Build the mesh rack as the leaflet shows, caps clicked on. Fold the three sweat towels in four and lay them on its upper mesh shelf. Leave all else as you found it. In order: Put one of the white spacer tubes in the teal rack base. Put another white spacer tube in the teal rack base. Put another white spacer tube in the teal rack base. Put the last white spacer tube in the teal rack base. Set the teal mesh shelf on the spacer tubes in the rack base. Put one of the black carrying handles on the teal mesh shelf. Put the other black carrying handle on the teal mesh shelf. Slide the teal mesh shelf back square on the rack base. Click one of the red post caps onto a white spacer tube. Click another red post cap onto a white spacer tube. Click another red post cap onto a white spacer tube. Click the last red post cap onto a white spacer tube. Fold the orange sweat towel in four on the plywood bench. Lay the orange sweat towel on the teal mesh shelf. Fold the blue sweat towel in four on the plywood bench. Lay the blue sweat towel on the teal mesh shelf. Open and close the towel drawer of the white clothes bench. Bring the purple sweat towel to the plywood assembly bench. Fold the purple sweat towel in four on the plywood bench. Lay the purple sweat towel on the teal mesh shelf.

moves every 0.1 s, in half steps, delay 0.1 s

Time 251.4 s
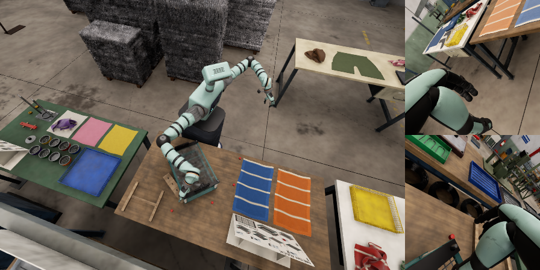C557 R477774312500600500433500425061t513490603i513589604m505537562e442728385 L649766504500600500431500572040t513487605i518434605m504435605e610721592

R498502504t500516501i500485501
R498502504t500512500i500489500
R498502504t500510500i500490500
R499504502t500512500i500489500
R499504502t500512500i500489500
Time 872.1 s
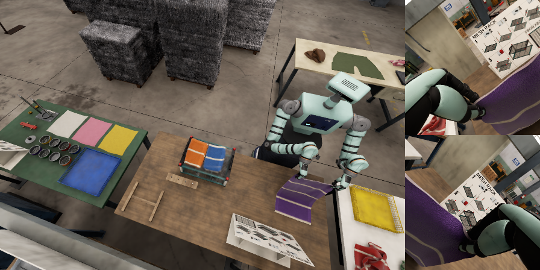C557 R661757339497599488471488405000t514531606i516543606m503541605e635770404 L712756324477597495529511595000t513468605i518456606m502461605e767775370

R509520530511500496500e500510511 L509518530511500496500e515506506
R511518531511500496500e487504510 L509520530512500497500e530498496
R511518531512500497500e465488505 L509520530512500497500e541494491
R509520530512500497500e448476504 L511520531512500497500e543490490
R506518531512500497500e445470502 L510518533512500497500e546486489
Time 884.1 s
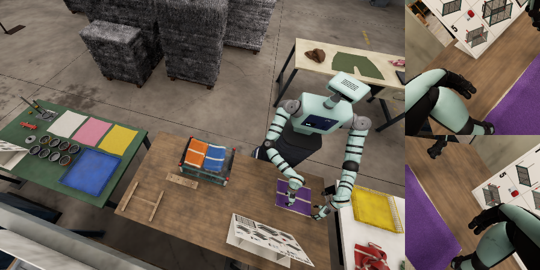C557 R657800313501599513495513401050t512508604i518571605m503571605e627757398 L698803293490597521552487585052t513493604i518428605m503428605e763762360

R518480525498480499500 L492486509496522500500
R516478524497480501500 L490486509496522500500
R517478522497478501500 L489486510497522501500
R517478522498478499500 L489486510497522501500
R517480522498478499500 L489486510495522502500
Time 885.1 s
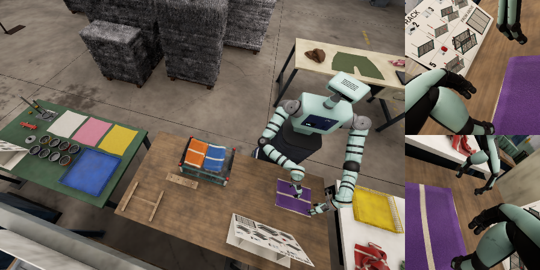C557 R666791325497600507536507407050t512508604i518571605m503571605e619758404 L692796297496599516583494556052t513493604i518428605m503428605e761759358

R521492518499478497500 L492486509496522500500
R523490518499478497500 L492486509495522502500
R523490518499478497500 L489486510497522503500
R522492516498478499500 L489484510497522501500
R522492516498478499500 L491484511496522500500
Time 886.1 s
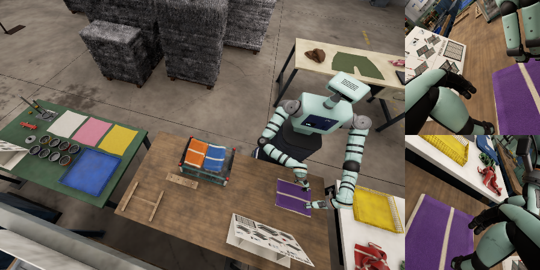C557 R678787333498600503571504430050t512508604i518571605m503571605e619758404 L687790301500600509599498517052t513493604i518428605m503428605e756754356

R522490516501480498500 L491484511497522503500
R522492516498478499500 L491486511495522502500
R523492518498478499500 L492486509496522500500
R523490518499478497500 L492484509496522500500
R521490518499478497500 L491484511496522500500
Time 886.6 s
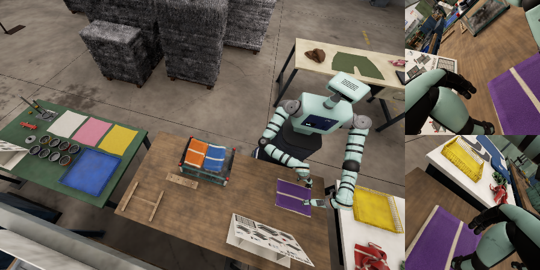C557 R684786338498600501584502446050t512508604i518571605m503571605e620758403 L684787303500600505600500495052t513493604i518428605m503428605e752750355

R521490518498478499500 L490484513496522500500
R522492516498480499500 L491486511496520500500
R520492515499482497500 L492488508497518501500
R516492513499486497500 L494490508497514501500
R511494509500490500500 L497490507497510501500
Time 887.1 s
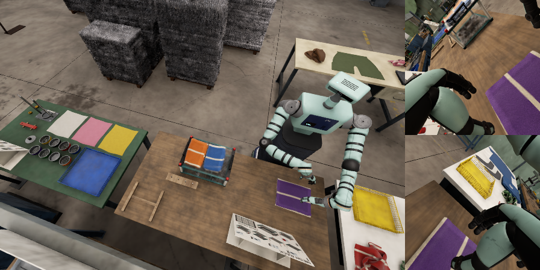C557 R690784341500600500593500463050t512508604i518571605m503571605e621758402 L681784305500600501597500476052t513493604i518428605m503428605e747745354

R508496508500494500500 L499494506498506499500
R503496503500496500500 L502496505500504500500
hold
hold
R501498503 L501496503
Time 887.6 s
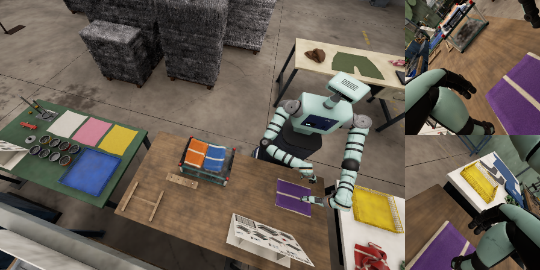C557 R691784342500600500595500467050t512508604i518571605m503571605e622757401 L680784306500600500596500472052t513493604i518428605m503428605e746744354

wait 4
R502498501
hold
R502498501
hold
hold
hold
R499506502e497504497 L503506503e498508499
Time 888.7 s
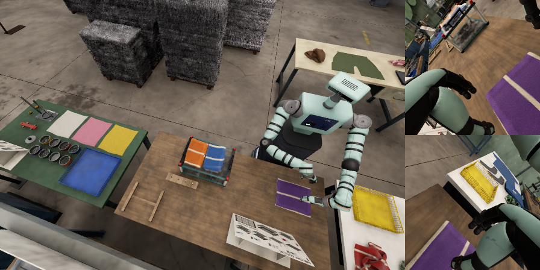C557 R691784342500600500595500467050t512508604i518571605m503571605e622757401 L680784306500600500596500472052t513493604i518428605m503428605e745744354

R499520502e489508491 L503520503e499528497
R502534501e484518487 L501534503e498546495
R502544501e484526487 L499546502e499556493
R500548500e485530489 L501552503e501558494
R499540502e488530488 L504540502500500500500e503552493
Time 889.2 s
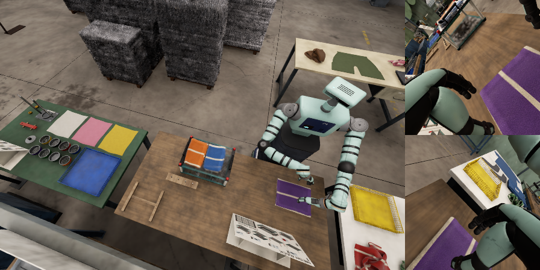C557 R691794342500600500595500467050t512508604i518571605m503571605e619761399 L680794306500600500596500472052t513493604i518428605m503428605e746754353

R501532503e488530486 L503530503e502548490
R503532503500500500500e490532487 L500532504e502550490
R501534503e488532486 L501534503e503550488
R502538501e488532486 L501536503e505552489
R502536501e488532486 L501536503e506552487
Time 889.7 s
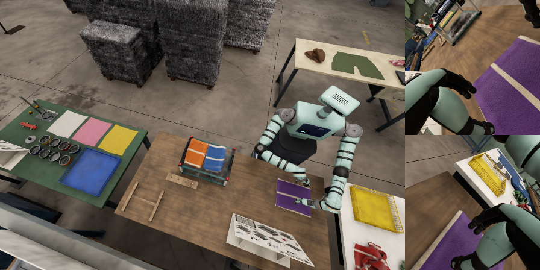C557 R691805342500600500594500467050t512508604i518571605m503571605e615770396 L680805306500600500596500472052t513493604i518428605m503428605e748769351

R499534502e487532486 L503534503e508550486
R501532503e487530484 L503530503e509548484
R501526503e486526481 L501526503e510546482
R501520503e485522480 L501518503e511544479
R501506503e489504484 L501504503e509522484
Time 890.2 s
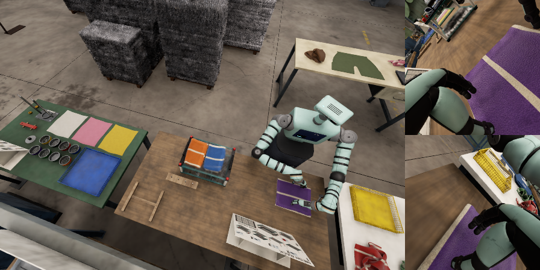C557 R691815342500600500594500467050t512508604i518571605m503571605e612778392 L680815306500600500596500472052t513493604i518428605m503428605e751784347

Re496492494 L501494503e503500493
hold
hold
R501500503
hold
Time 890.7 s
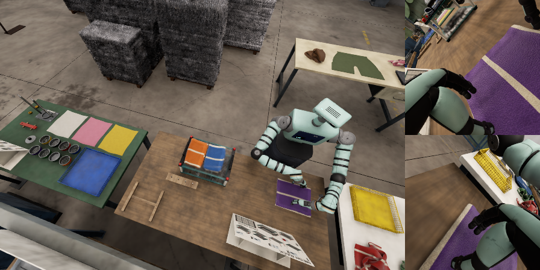C557 R691815342500600500594500467050t512508604i518571605m503571605e610778390 L680814306500600500596500472052t513493604i518428605m503428605e753787345

R500502500 L500502500
R501504503 L500504500
R503506503 L500506500
R503510503 L500510500
R501512503 L499514497
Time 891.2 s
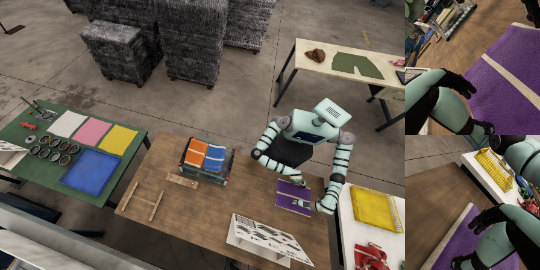C557 R691817342500600500595500467050t512508604i518571605m503571605e610779390 L680816305500600500596500472052t513493604i518428605m503428605e752787345

R501514503 L498514495
R501514503 L497514497
R502514501500498500500 L497514497
R502514501 L499514497498502499500
R503514503 L499512497
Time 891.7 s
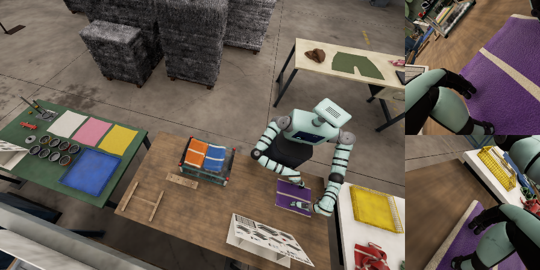C557 R691821342500600500595500468050t512508604i518571605m503571605e611782391 L679821304500600500596500471052t513493604i518428605m503428605e750787346

R503512503 L499512497
R501508503 L499510497
R501506503 L500506500
R501504503 L500502500
hold
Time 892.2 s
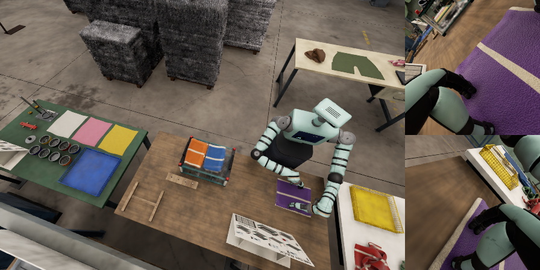C557 R692824342500600500595500468050t512508604i518571605m503571605e611784392 L678824302500600500596500471052t513493604i518428605m504428605e748787346

L502500501
Rm501500500 Lt499501500m500499500
hold
Rt501500500
L501500503
R501502503 L501502503
L502504501m499499500
L502504501500500500500
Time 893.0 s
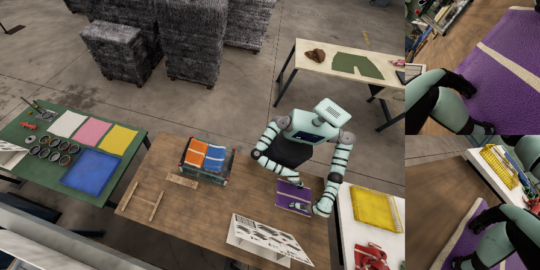C557 R692824342500600500595500468050t512508604i517571605m504571605e611784392 L678824302500600500596500471053t513494604i518428605m504428605e748787346

R500502500 Lt498500500
Li500499500
Ri501500500 L502504501
R499502502 Lm500498500
R499504502m500501501
Rt502499501
Rm499500501
Lm499498501
Rm499501500
Rt501498500
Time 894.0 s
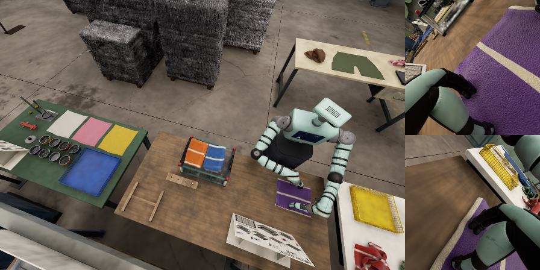C557 R692825342500600500595500468050t512508605i518571605m503570605e611784392 L678825302500600500596500471053t513493604i518428605m503428605e748787346

Rt501502500i500497500m500498500
Rt501507499i500494499m500497499 Lt498499500i500501500m500500501
Rt501514498i500490499m500494499 Lt499495500i500505500m500505500
Rt502520497i500486499m500492499 Lt500495500
Rt502519496i500486498m500491499 Lt500495500i500505500m500505500
R502502501t502516496i500487498m500491499 Lt500495500i500505500m500505500
Rt501512497i500489498m500492500 Li500505500m500505500
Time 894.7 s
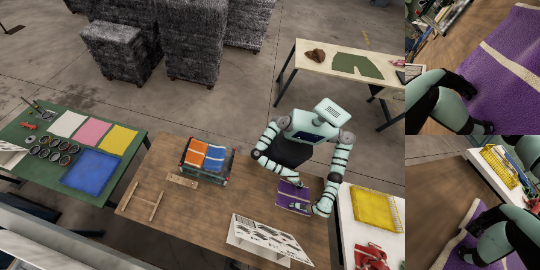C557 R691825342500600500595500468020t513526602i517557604m503560604e611784392 L678825302500600500596500471047t513491604i518432605m503432605e748787346

Rt501509498i500490498m500493500 Lt499495500i500505500m500505500
R499504502t501509498i500490498m500494500 L504506502i500505500m500505500
R499504502t502510497i500490497m500494499 Lt499495500i500505500m500505500
Ri500490497m500494499 L502504501i500505500m500505500
Rt502511496i499489497m500494498 Lt499495500i500505500m500504500
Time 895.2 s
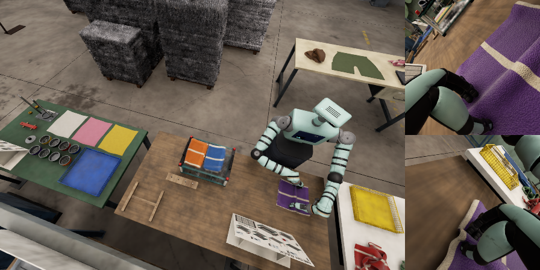C557 R692825342501600500595499468010t512531602i518553604m503554604e611784392 L678825302500600500596500471037t513488605i518438605m504438605e748787346

Lt499495500i500505500m500504500
Rm500494499 Lt499495500i500506500m500504500
Rt503511497i500489497 Lt499495500i500506500m500504501
Lt499494500i500506500m500504501
R497506501t503512496i500488496m501494498 Li500507499m500505500
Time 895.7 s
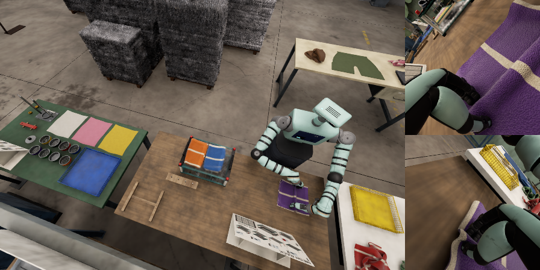C557 R692825342501600500595499468007t512532602i517551605m503551604e611784392 L678824302500600500596500471029t514484605i518443606m504443605e748787346

Rt503513496m501493498 Lt499494500i500507500m500506500
R497504501 Lt499493500i500507500m500506500
Ri499488496 Li500507500m500505500
Rt503513495i499487496 Lt499492499i500508499m500506499
Rm500493498 Lt499496499i500509499m500506500
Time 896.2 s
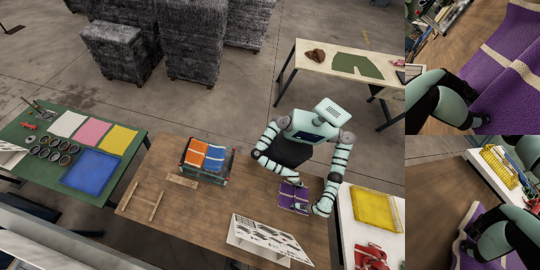C557 R692825342501600500595499468006t512532602i517551605m504551605e611784392 L678824302500600500596500471018t514480606i518450607m504449606e748787346

L504504502i500504499m500506500
Rt503514495i500487495m500492497 Li500503499m500506500
Ri500486495 L504506500i500502498m500507499
Lt499490498i499509497m500504498
Lt500482495i499513495m500506496
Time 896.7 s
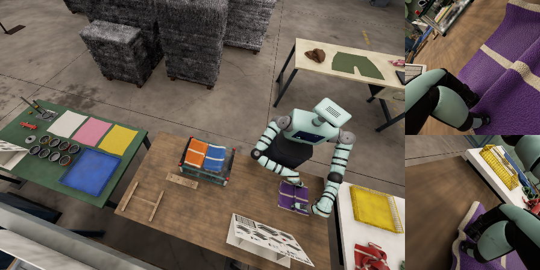C557 R692825342501600500595499468006t512532603i518550605m503550605e611784392 L678824302500600500596500471013t514481605i518456606m504455607e748787346

R499504502t503515494 Lt501474492i498516493m500507496
Lt501474492m500506497
R497504501
Lt501474492i497513494m501506498
Lt501474491i497514493
Lm501507497
Lt501474491
hold
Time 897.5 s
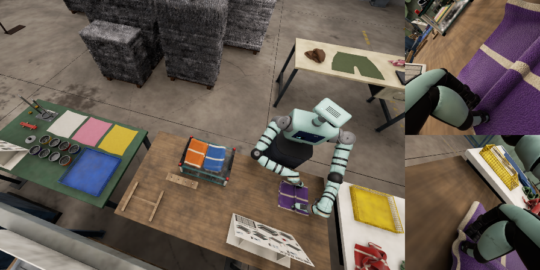C557 R692825342501600500595499468005t512532603i518550605m503550605e611784392 L678825302500600500596500471006t514478605i519460605m504458605e748787346

R497506501 L501506503
hold
R497504501 L501504503
hold
hold
L501506503
hold
hold
L501504503
hold
hold
L501506503
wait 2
R499496502 L501496503
R499488502 L501488503
R499482502 L501482503
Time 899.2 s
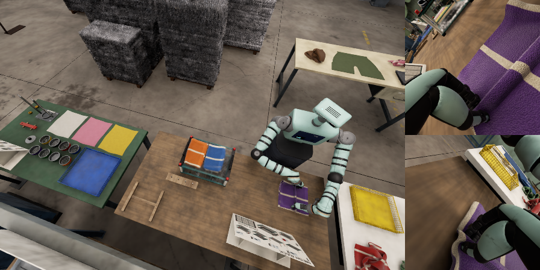C557 R692824342500600500595500468005t512532603i518549605m503550605e611784392 L678824302501600500596499471006t514478605i519460605m504458605e748787346

R499476502 L501476503t501474491
R501476503499498502500 L501474503
R503476503 L501476503
R501478503 L503478503
R501478503 L503478503
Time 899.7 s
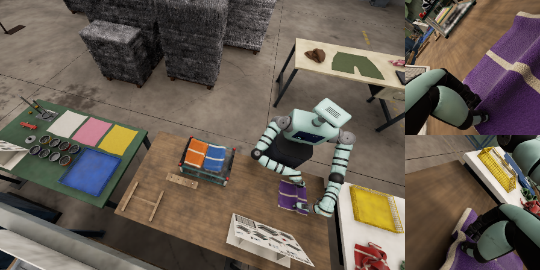C557 R691818342499600500595501469005t512532603i518549605m503549605e611780390 L678819302500600500596500471005t514477605i519460605m504458605e749785345

R501478503 L502478501
R501478503 L502478501
R501486503 L501486503
hold
L501496503
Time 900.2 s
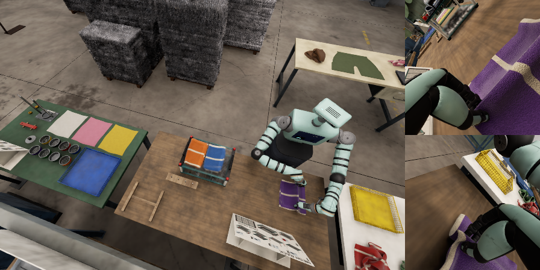C557 R691814342499600500595501469005t512532603i518549605m503549605e610777389 L678814302500600500596500471005t514477605i519460605m504458605e749783344

hold
R501494503 L501494503
R501480503 L503480503
R503466503 L504466506
R504460506 L504460506
R505460509 L505460509
R504462511 L507462509502500501500
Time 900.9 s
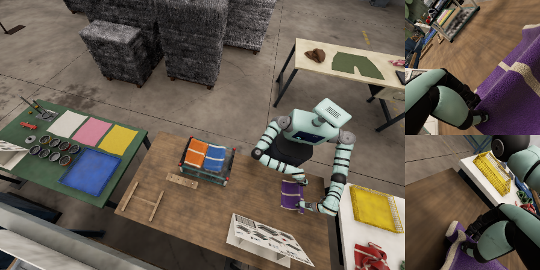C557 R692808343499600500595501469005t512532603i518549605m503549605e609773388 L679809303500600500596500471005t514477605i519460605m504458605e750782343

R504464511 L507462509
R506464511 L507462509
R508464512 L508464512
R509464515 L509464515
R510464517 L511466516
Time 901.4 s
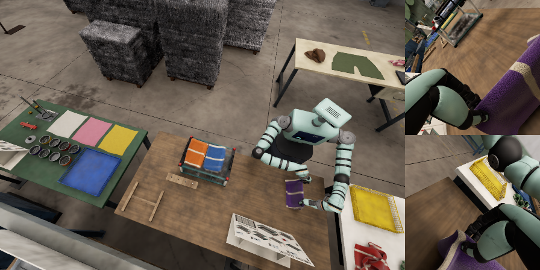C557 R693799345499600500595501469005t512532603i518549605m503549605e609767387 L680799305500600500596500471005t514477605i519460605m504458605e752779341

R509466519500498500500 L512466518
R511468520 L514468519500498500500
R514470523503498499500 L517468522
R515472522 L517472522
R509480515500498500500 L512482514
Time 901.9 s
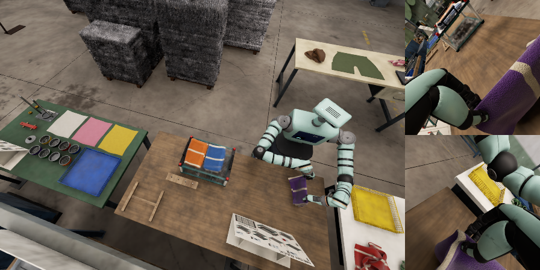C557 R696790350500600500595501470005t512532603i518549605m503549605e609761385 L683790310500600500596500472005t514477605i519460605m504458605e757777340

hold
hold
hold
hold
hold
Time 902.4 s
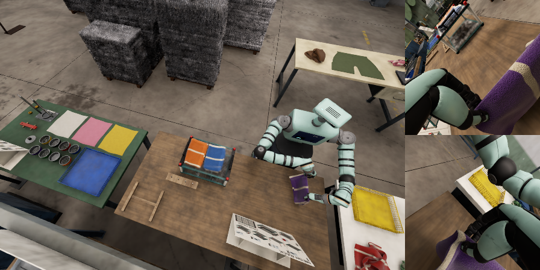C557 R697788352500600500596501471005t512532603i518549605m503549605e609759385 L685788311500600500596500472005t514477605i519460605m504458605e759777339

L499496502
hold
R501498503
hold
hold
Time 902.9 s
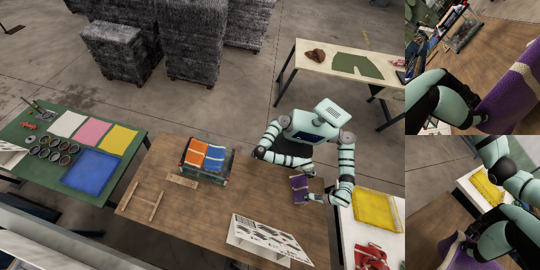C557 R697788352500600500596501471005t512532603i518549605m503549605e609759385 L684788311500600500596500472005t514477605i519460605m504458605e759777339

hold
L502496501
R501496503 L502494501
R501484503e500484504 L501484503e504478500
R500468504e501458509 L500468504e512450503
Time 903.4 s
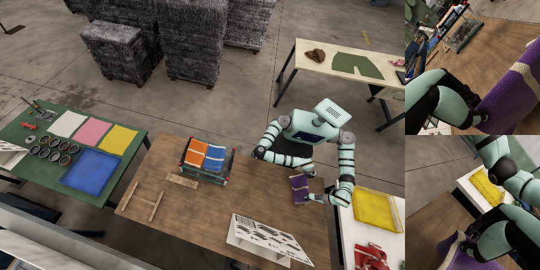C557 R697788352500600500596501471005t512532603i518549605m503549605e609759385 L684788311500600500596500472005t514477605i519460605m504458605e759776339

R501454507497500501500e503440514 L502452505497500501500e511432505
R503446508e504436515 L502442505e508426508
R503448503e505442513 L503448503e501432509
R500458500e505452513 L502458501e495444511
R498464499e505458513 L500464500e493450512
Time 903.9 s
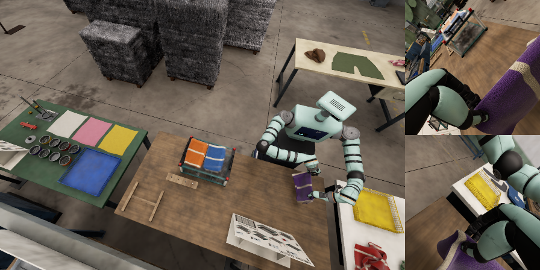C557 R697776352499600499596501471005t512532603i518549605m503549605e610743388 L685775312500600499596500472005t514477605i519460605m504458605e762759340

R499462502e505458513 L498462499e493448512
R501460503e506456511 L500460500e493448512
R501460503e506458511 L501460503e493450512
R501462503e506460511 L501462503e491452511
R501470503e507464509 L502470501e490456513
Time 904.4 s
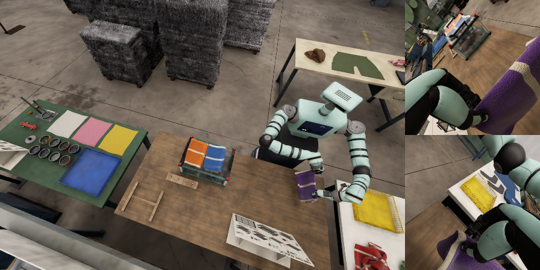C557 R697765352499600499596501471005t512532603i518549605m503549605e611730391 L684765311500600499596500471005t514477605i519460605m504458605e761745344

R500484500503500499500e506478507 L500486500503500499500e491470511
R500496500 Le491488507
L500500500500498500500
hold
hold
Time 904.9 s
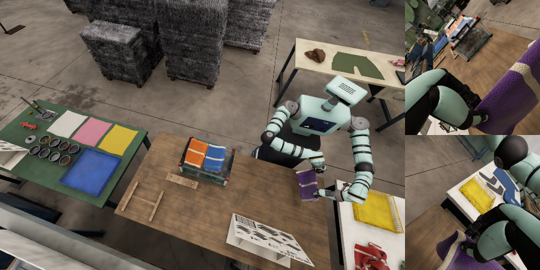C557 R697762352500600501596500471005t512532603i518549605m503549605e612725393 L684762311500600501596500472005t514477605i519460605m504458605e760738346

hold
hold
hold
hold
hold
